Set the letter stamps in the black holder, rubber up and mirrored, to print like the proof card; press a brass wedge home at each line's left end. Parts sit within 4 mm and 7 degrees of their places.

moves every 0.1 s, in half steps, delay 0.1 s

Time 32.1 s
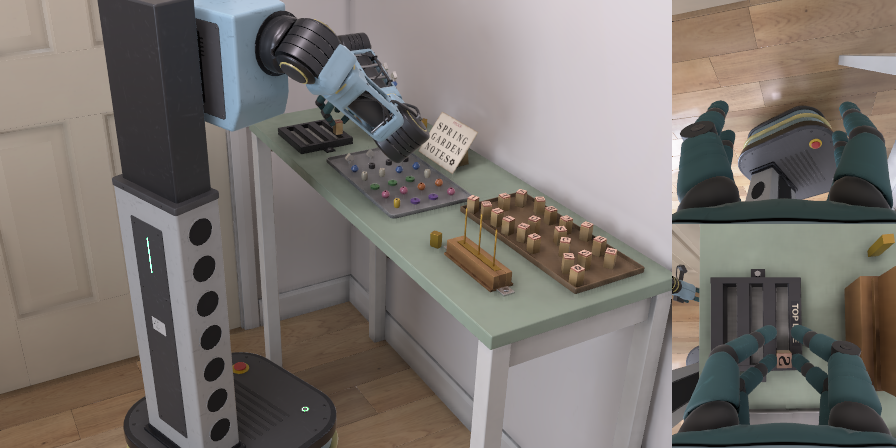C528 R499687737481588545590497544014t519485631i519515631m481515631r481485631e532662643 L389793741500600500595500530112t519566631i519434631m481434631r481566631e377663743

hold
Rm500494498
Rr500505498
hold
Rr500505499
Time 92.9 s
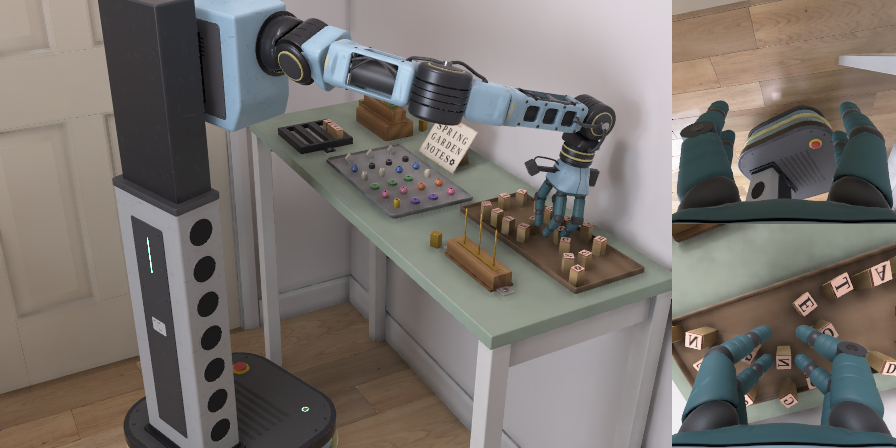C528 R603693603479598497483500599024t519480631i519520631m481520631r481480631e544619582 L389793741500600500595500530112t519566631i519434631m481434631r481566631e377663743

Rt500505500i500495500m500495500r500505500
hold
Ri500495500m500495500
Rt500503499i500495499m500495498r500505498
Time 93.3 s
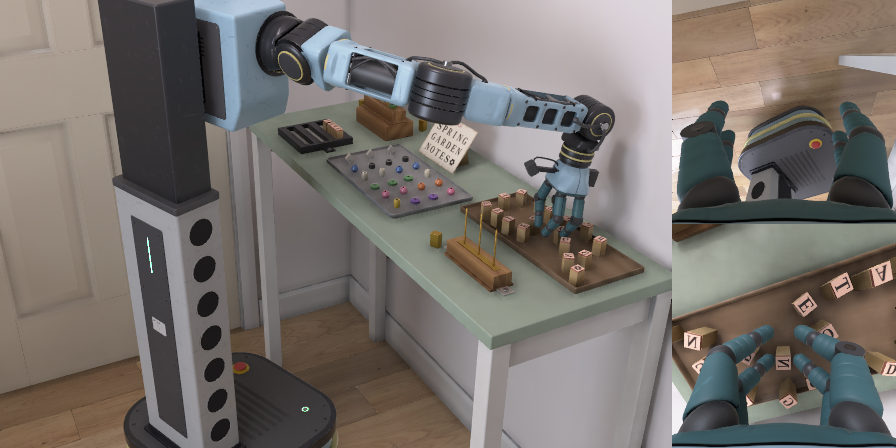C528 R603693603480598497483500599018t519483631i519517631m481517631r481483631e544619582 L389793741500600500595500530112t519566631i519434631m481434631r481566631e377663743

Rt500507498i500490497m500489496r500511496
R498492500t500501500i500499500m500498500r500502500
R498482500t500499501i500502501r500501500
R498466500
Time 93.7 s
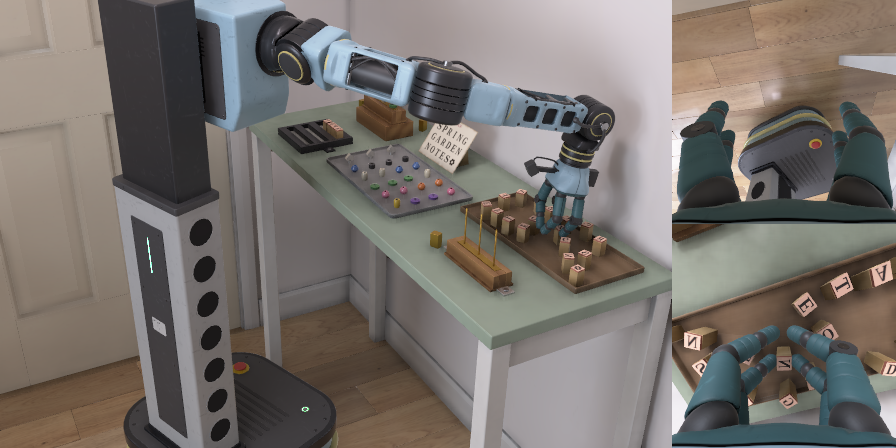C528 R603693603480598497483500599006t519489630i519510630m481515631r481485631e544619582 L389793741500600500595500530112t519566631i519434631m481434631r481566631e377663743

R498454500
R498450500t500499500r500503499
R496456499m500497499
R498470500
